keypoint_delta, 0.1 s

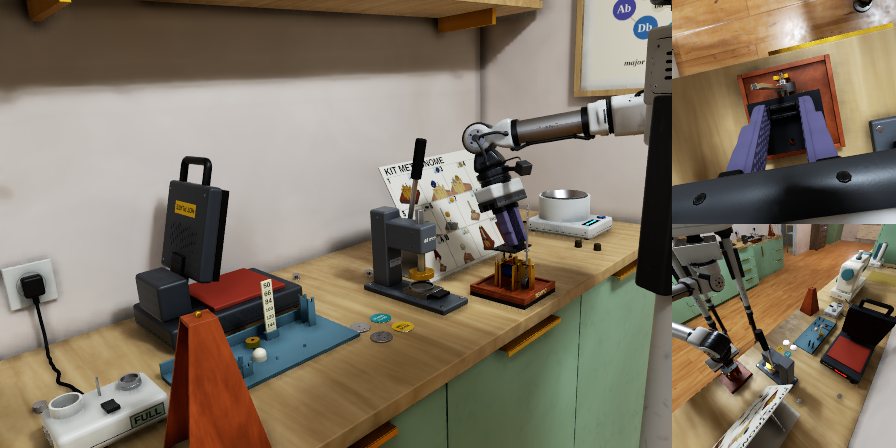R 356 321 1054, 25 92 -29, -75 0 -66, 27. Camera 446, -2 24 97, 100 7 0

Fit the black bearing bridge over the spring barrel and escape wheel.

R501501499478502485517502520
